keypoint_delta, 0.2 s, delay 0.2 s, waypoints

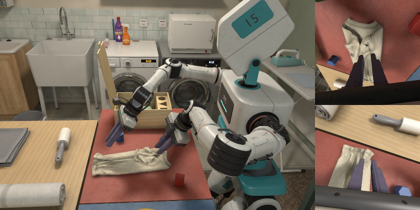R -188 674 838, -54 83 -12, -25 -2 97, 18. L 29 668 794, -46 87 20, 27 35 -90, 18. Base. Camera 773, 2 50 87, 100 -3 0

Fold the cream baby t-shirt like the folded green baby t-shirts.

R503484541510500482510508482 L495477493505503485507509487 B500500500
